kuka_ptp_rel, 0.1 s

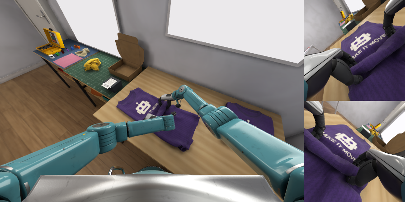R joints 52 4 -35 29 66 -53 -60, 571 -94 19, -8 7 -99, 54 84 1, 35, tips 15 22 124, 21 73 125, 4 72 125. L joints 46 -6 -85 65 10 -101 134, 428 -3 20, 10 -5 -99, -54 -84 -1, 36, tips 15 -22 124, 21 -73 125, 4 -73 125. Torso joints 366. Base. Head 0 52. Camera 124 0 655, 62 0 -79, 0 -100 0

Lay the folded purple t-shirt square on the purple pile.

R: GRIP(49.5)
R: SET_thumb({thumb_x 0.0, thumb_y -1.5, thumb_z 0.0})
R: SET_middle({middle_x 0.0, middle_y 1.0, middle_z -0.1})
L: GRIP(45.6)
L: SET_thumb({thumb_x 0.6, thumb_y 1.7, thumb_z -0.6})
